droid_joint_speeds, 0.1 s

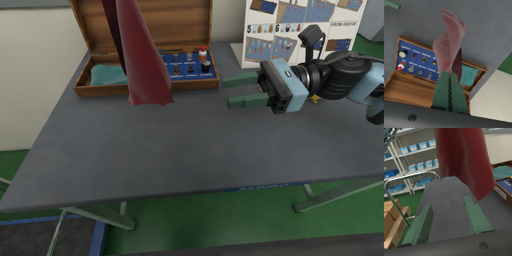R joints 125 62 -96 114 -9 37 -89, 481 -101 135, 0 99 -14, 100 0 0, 49. L joints 160 14 -79 70 -75 114 -109, 530 75 340, 21 4 -98, -18 98 0, 2. Torso joints 263. Base. Head -4 53. Camera 231 -5 355, 60 -4 -80, -7 -100 0

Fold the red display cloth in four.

[0.01, -0.28, 0.02, 0.05, -0.06, -0.32, 0.13, 0.55, 0.00, 0.00, 0.00, 0.00, 0.00, 0.00, 0.00, 0.98, 0.000, 0.000, 0.000, 0.00, 0.00, 0.00]
